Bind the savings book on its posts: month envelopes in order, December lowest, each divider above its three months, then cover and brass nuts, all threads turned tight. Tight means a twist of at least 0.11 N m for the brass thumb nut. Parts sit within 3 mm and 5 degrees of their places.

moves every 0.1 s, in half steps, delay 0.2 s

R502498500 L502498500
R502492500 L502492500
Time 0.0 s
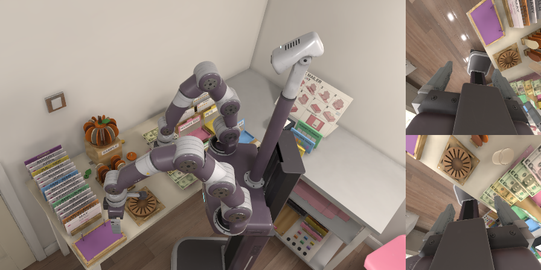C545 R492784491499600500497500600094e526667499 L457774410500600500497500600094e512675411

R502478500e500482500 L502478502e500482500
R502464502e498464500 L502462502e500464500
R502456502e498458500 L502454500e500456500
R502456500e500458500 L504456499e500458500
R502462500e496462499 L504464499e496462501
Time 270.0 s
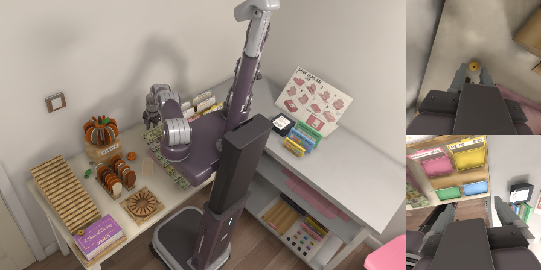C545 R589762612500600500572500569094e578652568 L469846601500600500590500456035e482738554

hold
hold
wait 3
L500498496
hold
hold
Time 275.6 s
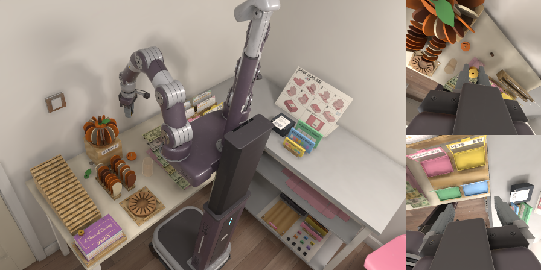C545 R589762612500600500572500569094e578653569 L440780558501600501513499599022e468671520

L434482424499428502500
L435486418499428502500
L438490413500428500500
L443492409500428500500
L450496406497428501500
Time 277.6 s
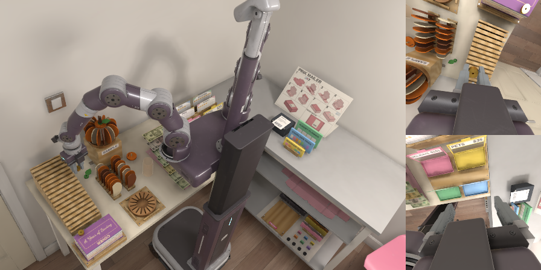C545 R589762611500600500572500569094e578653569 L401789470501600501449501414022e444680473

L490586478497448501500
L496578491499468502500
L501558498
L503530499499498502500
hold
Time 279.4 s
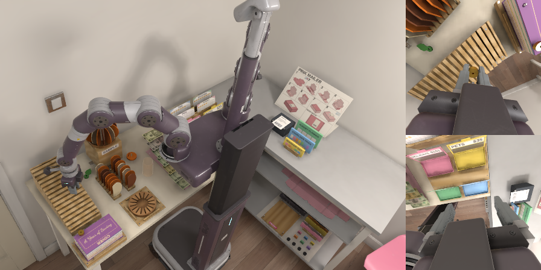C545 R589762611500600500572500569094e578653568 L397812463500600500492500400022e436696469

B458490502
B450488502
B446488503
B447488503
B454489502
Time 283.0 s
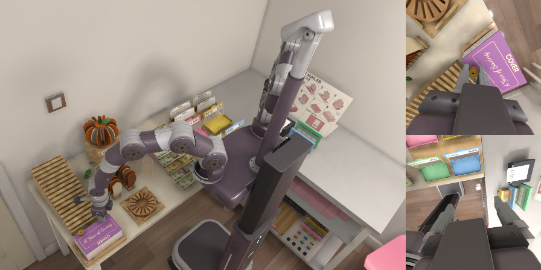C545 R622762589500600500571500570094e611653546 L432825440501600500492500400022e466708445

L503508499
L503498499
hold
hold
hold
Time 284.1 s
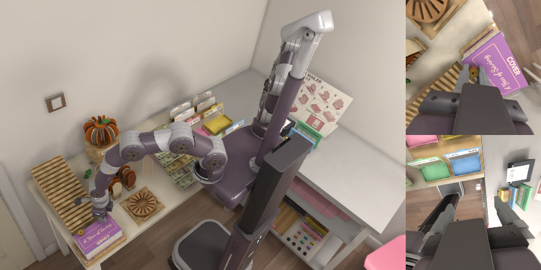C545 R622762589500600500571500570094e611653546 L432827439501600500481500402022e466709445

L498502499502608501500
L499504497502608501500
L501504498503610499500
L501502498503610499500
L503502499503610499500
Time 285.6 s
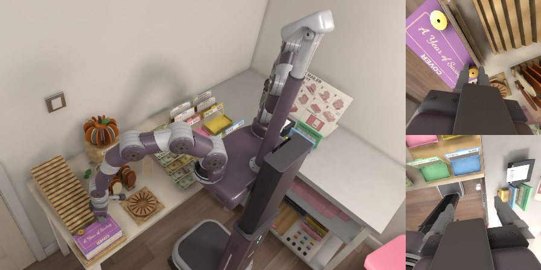C545 R622762589500600500571500570094e611653546 L432827440500600500512500599022e466709445

L501502498500610500500
L502502497500608500500
L502502497500608500500
L503502499500610500500
L501502498500610500500
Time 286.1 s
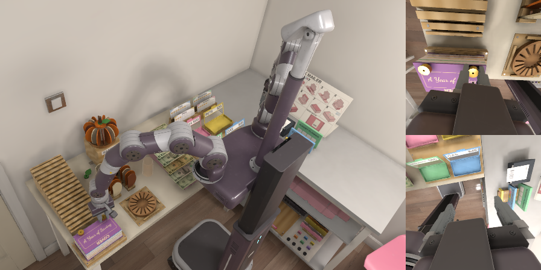C545 R622762590500600500571500570094e611653546 L432827440500600500591500541022e466709445

L501502498500608500500
L501502498500608500500
L501502498500610500500
L501502498500610500500
L501502498500608500500
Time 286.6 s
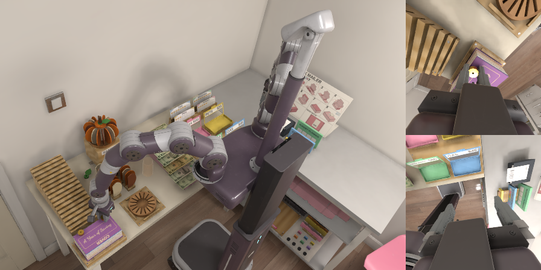C545 R622762589500600500571500570094e611653546 L432827440500600500581500442022e466709445

L501502498500576500500
L501502498500532500500
hold
hold
hold
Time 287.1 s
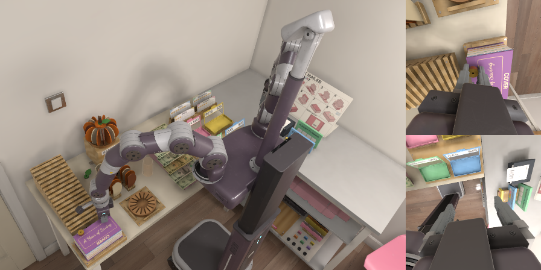C545 R622762589500600500571500570094e611653546 L432827440500600500539500408022e466709445

L501498498
L501496498
L500498500
hold
L501498498
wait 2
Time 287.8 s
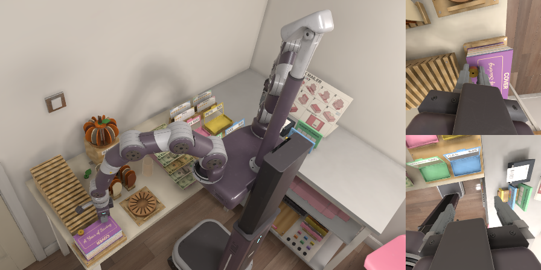C545 R622762589500600500571500570094e611653546 L432827440500600500539500408022e466709445

hold
L500500500500498500511
L500500500500488500500
L500500500500452500500
L502500501500414500500
L502498501498396499500
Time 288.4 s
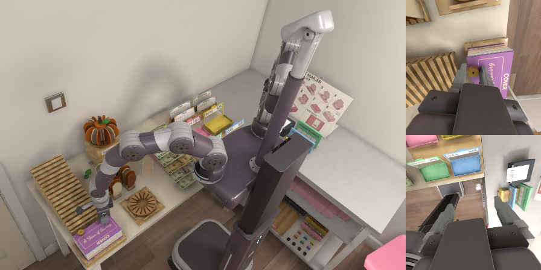C545 R622762589500600500571500570094e611653546 L432827440500600500553500415033e466709445

L503498499498392499500
L503498499500392500500
L503498499500392500500
L503498499500394500500
L502498501500394500500
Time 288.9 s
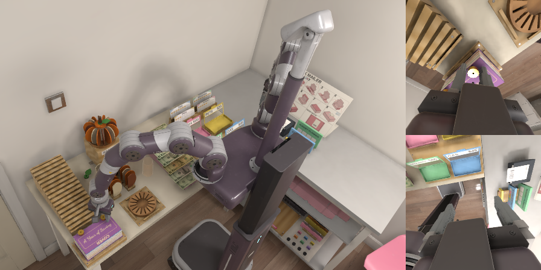C545 R622762589500600500571500570094e611653546 L432827440501600500600499501033e466709445

L502498501500392500500
L502498501500392500500
L503500499498392499500
L501498498498394499500
L500498500499394502500
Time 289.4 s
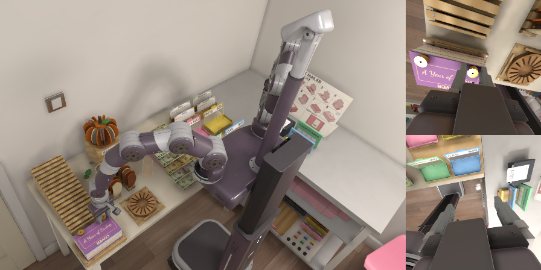C545 R622762589500600500571500570094e611653546 L432827440501600500551500586033e466710445

L502498501499392502500
L503498499500392500500
L503498499500392500500
L503498499500394500500
L502498501500394500500
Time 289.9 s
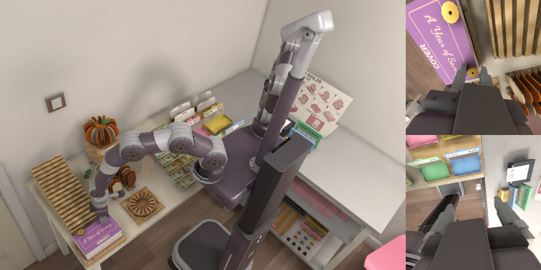C545 R622762589500600500571500570094e611653546 L432827440501600500453500588033e466709445

L500498500500394500500
L500498500499392502500
L503498499499392502500
L503498499500394500500
L503498499500394500500
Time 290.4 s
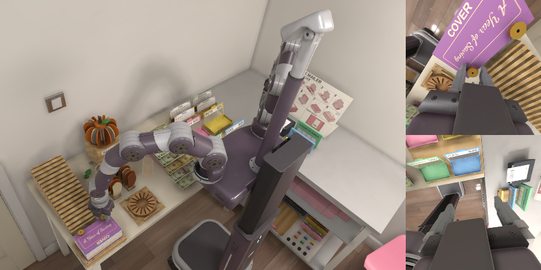C545 R622762589500600500571500570094e611653546 L432827440500600500400500506033e466709445

L502498501500392500500
L502498501500392500500
L500498500498394499500
L501500498498394499500
L502500501499400502481
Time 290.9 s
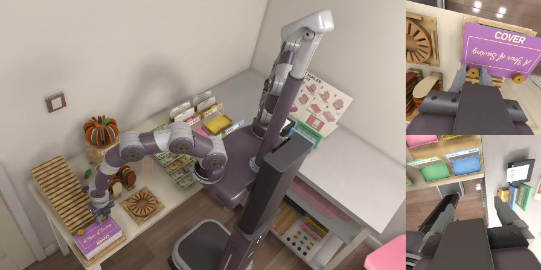C545 R622762589500600500571500570094e611653546 L432827440501600500443501418033e466710445

L502498501499440502500
L502496501500490500500
L502496501500546500500
L502498501500588500500
L502498501500604500500
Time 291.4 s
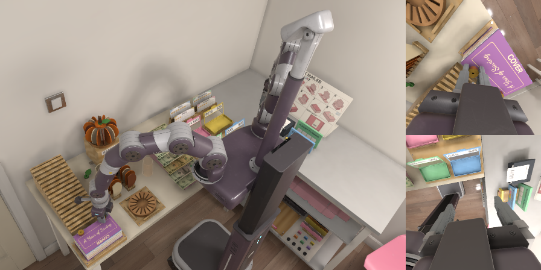C545 R621762589500600500571500570094e611653546 L432827440501600500471500404022e466710445

L502496501502606501500
L502498501502606501500
L500498500500608500500
L500498500501608498500
L500498500503606499500
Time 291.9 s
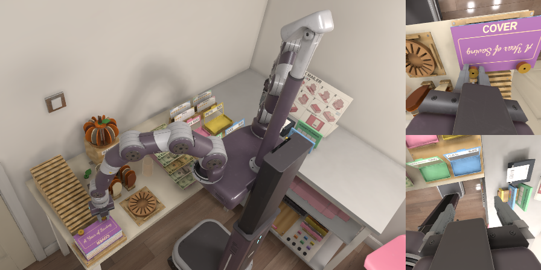C545 R622762589500600500571500570094e611653546 L432827440500600499403500474022e466710445

L500498500503606499500
L500498500500606500500
L500498500500608500500
L500498500500608500500
L500498500500606500500
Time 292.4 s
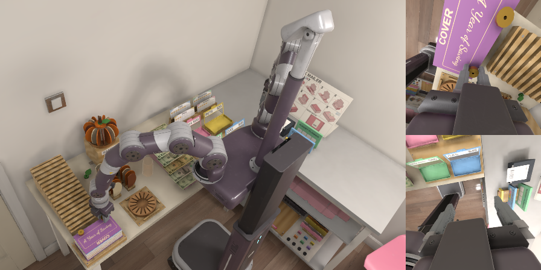C545 R622762589500600500571500570094e611653546 L432827440500600500427500569022e466710445

L500498500501606498500
L500498500500608500500
L500498500500608500500
L500496500500608500500
L500496500500606500500
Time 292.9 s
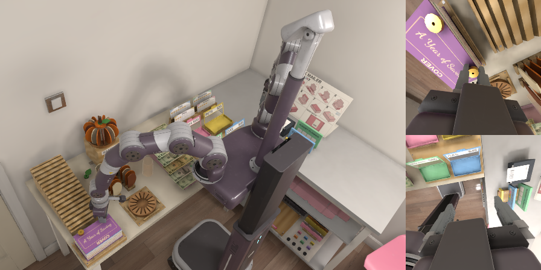C545 R622762589500600500571500570094e611653546 L432827440501600500521500598022e466710445

L500498500500606500500
L502498501502608501500
L502498501503606499500
L502498501501608498500
L502498501500608500500
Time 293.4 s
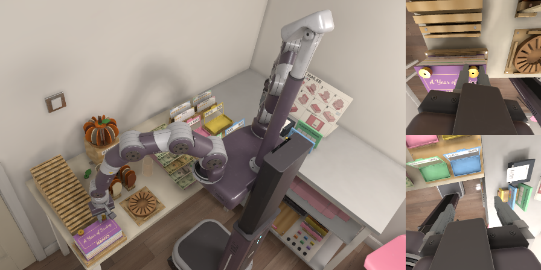C545 R622762589500600500571500570094e611653546 L432827440500600500594500533022e466710445

L502498501501606498500
L502496501501606498500
L502498501500608500500
L502498501500608500500
L502498501501600498500
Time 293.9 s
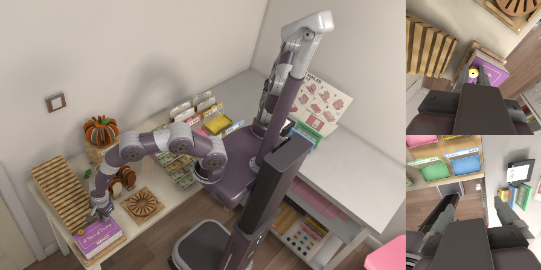C545 R622762589500600500571500570094e611653546 L432827440500600500578499437022e466710445

L502498501501560498500
L502498501500520500500
L502496501500504500500
hold
hold
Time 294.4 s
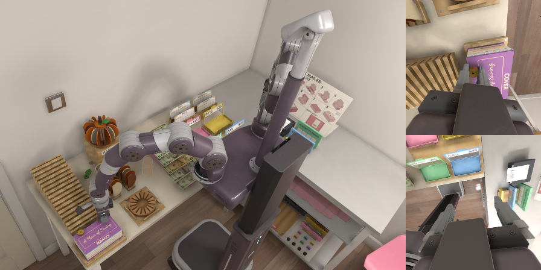C545 R622762589500600500571500570094e611653546 L432827440500600500539500408022e466710445

L502496501500498500511
L502498501500488500500
L502498501500450500500
L503498499500412500500
L503498499500396500500
L503498499500394500500
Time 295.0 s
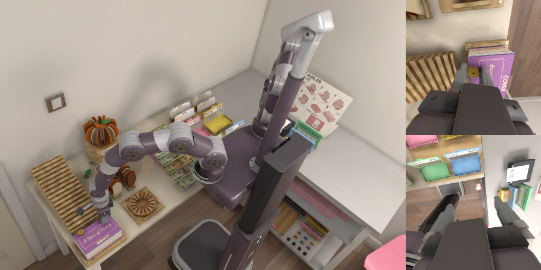C545 R622762589500600500571500570094e611653546 L432827440500600500562500421033e466709445

L503498499500392500500
L500498500500392500500
L502498501498394499500
L502498501498394499500
L503498499500394500500
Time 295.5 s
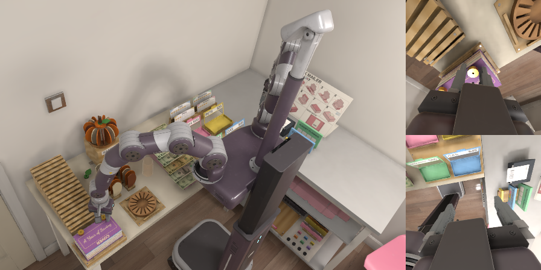C545 R622762589500600500571500570094e611653546 L432827440500600500600500502033e466709445

L501498498500394500500
L501498498500392500500
L502498501499392502500
L502498501497392501500
L502498501500394500500
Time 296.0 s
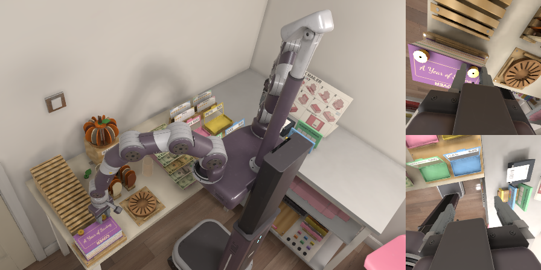C545 R622762589500600500571500570094e611653546 L432827440500600500542500591033e466709445

L503498499500394500500
L503498499500392500500
L500498500500392500500
L501498498500394500500
L503498499500394500500
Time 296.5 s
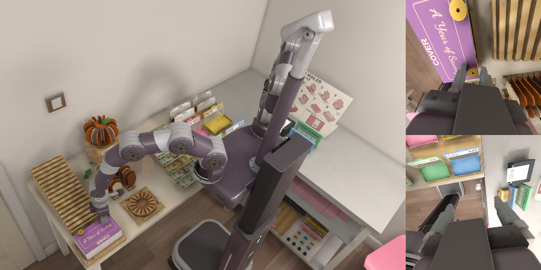C545 R622762589500600500571500570094e611653546 L432827440501600500444501583033e466710445

L502498501499392502500
L502498501499394502500
L502498501500394500500
L503498499500392500500
L501498498500392500500
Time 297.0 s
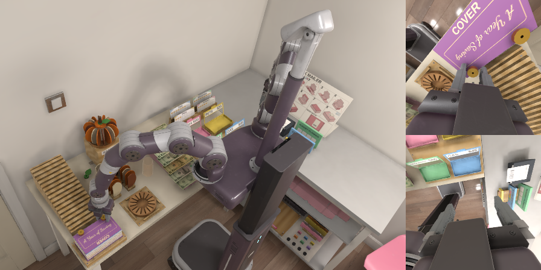C545 R622762589500600500571500570094e611653546 L432827440500600500400500496033e466709445

L500498500500394500500
L502500501498394499500
L502498501497392501500
L503498499499400502481
L503498499500442500500
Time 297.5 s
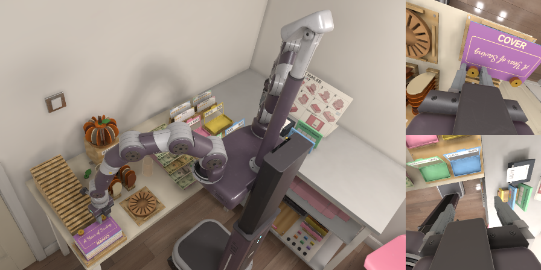C545 R622762589500600500571500570094e611653546 L432827440501600500452500412033e466710445

L503498499500490500500
L502498501500546500500
L502498501500588500500
L501498498500604500500
L501498498500606500500
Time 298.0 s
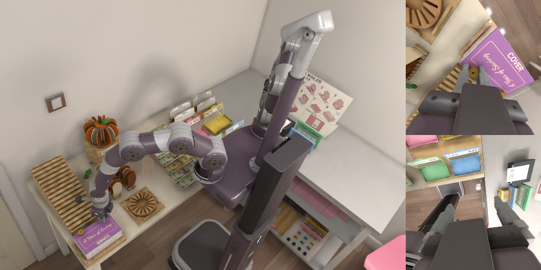C545 R622762589500600500571500570094e611653546 L432827440501600500463500407023e466709445

L500498500500608500500
L500498500501608498500
L501498498503606499500
L503498499503606499500
L503498499500608500500
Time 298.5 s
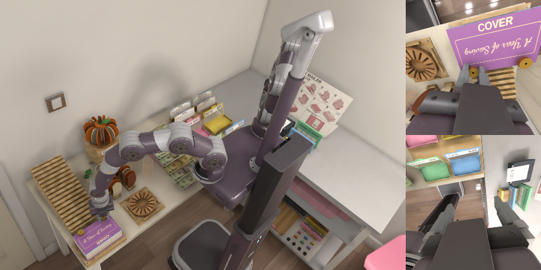C545 R622762589500600500571500570094e611653546 L432827440501600500401501484023e466710445

L502498501500608500500
L502498501500608500500
L502498501500606500500
L500498500501606498500
L500498500501608498500
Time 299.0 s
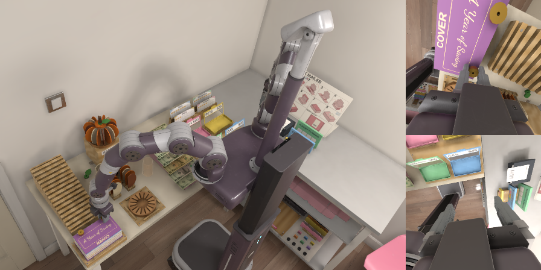C545 R622762589500600500571500570094e611653546 L432827440500600500435500576022e466709445

L500498500500608500500
L500498500500608500500
L502498501502606501500
L502498501502606501500
L502498501501608498500
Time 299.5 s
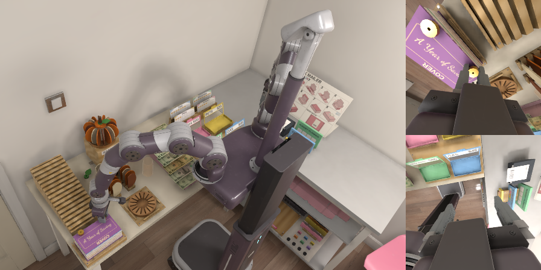C545 R622762589500600500571500570094e611653546 L432827440501600500531500595022e466709445

L502498501501608498500
L502498501502608501500
L502498501503606499500
L502498501501606498500
L502498501500608500500
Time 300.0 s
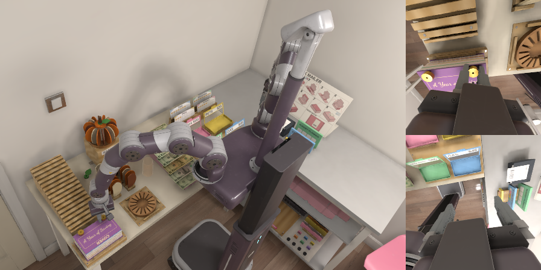C545 R622762589500600500571500570094e611653546 L432827440500600500597500523022e466709445

L502498501500608500500
L502498501501606498500
L502498501501608498500
L502498501501600498500
L502498501500562500500
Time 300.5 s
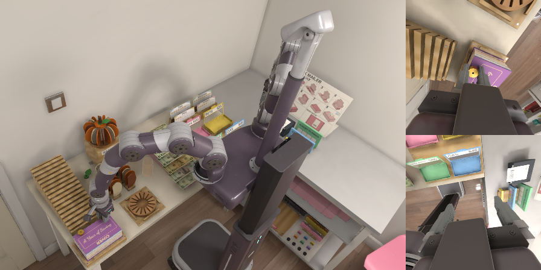C545 R622762589500600500571500570094e611653546 L432827440500600500570499429022e466710445

L502498501500522500500
hold
hold
L502498501500496500511
L502498501500488500500
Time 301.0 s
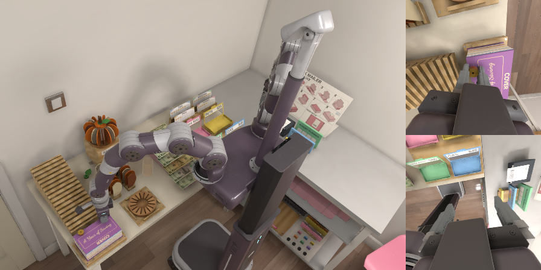C545 R622762589500600500571500570094e611653546 L432827440500600500539499408022e466709445

L502498501500452500500
L503498499500412500500
L501498498500396500500
L501498498500394500500
L503498499500392500500
